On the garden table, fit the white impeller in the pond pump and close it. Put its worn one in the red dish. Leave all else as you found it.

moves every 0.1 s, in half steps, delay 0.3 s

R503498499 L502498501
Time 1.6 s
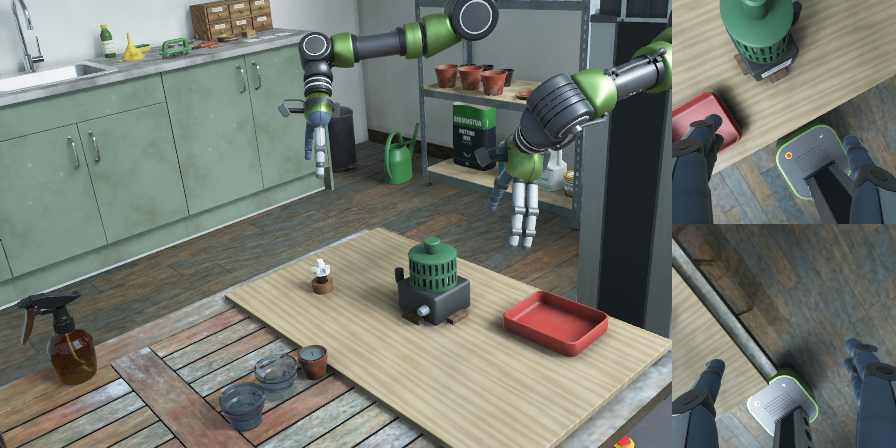C524 R480615596486599495486503599126t500425646i512574647m488574647e571548621 L563620509476597502490495599126t500575645i512426647m488426647e653549531

hold
R502496501e500508500 Le500508500
Re500516500 L503498499e502516501
Re503526499 Le504526502
Re503534499 Le504534502
Re503540499 Le504540502
Re503546499 Le504546502
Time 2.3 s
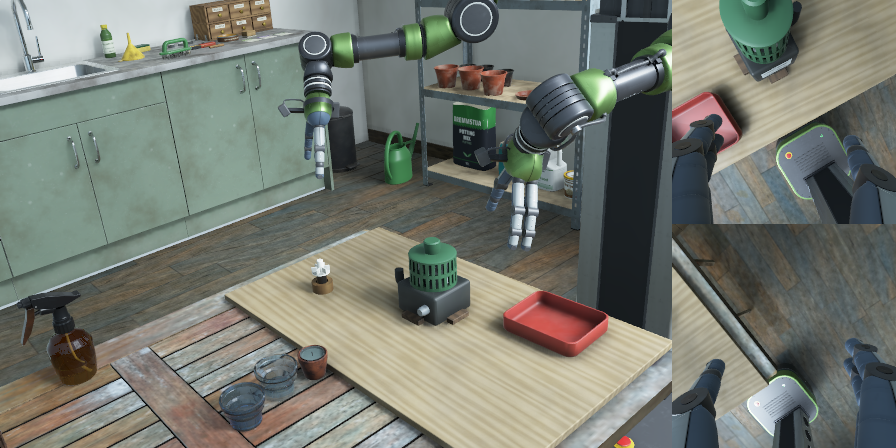C524 R480615596486599495486503599126t500425646i512574647m488574647e571549621 L563620509476597502490495599126t500575645i512426647m488426647e653550531

R503496499e500548500 Le504548502
Re500548500 Le502550501
Re498548499 Le500548500
Re496546500 Le498546499
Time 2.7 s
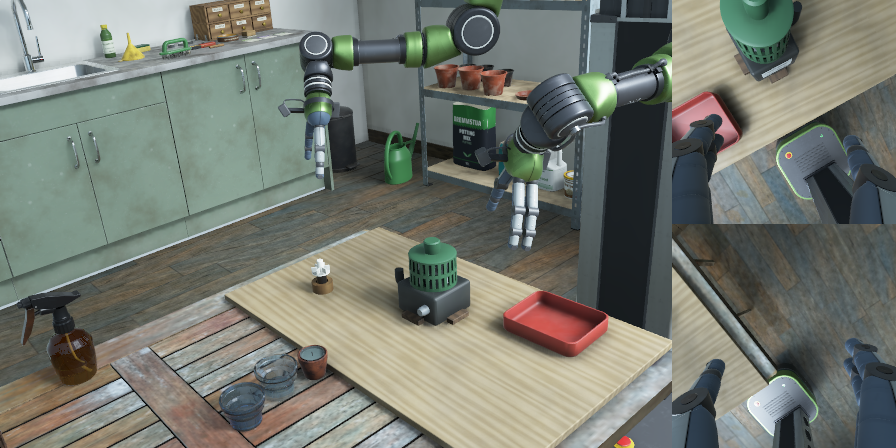C524 R480615596486599495486503599126t500425646i512574647m488574647e572555621 L563620509476597502490495599126t500575645i512426647m488426647e654557531

R502500501e496542500 Le498542499
Re496536500 Le498536499
Re496528500 L502500501e498528499
Le496520498
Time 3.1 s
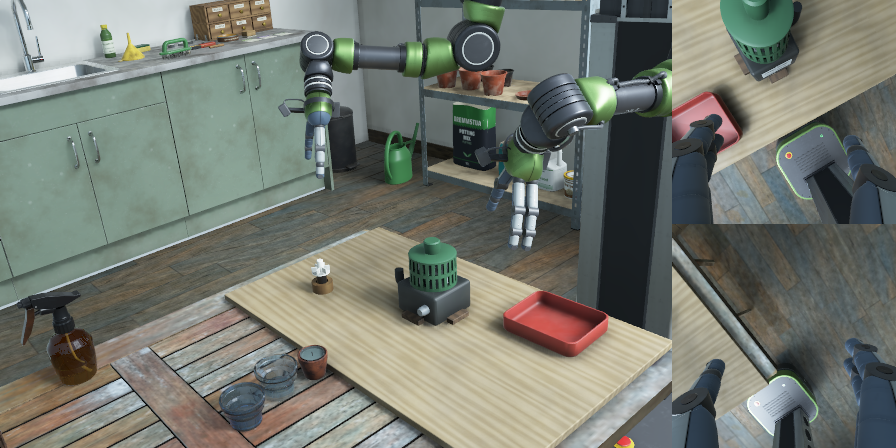C524 R480615596486599495486503599126t500425646i512574647m488574647e572566621 L563620509476597502490495599126t500575645i512426647m488426647e654568532

hold
hold
hold
R515498481500496500500 L492514507491490513500
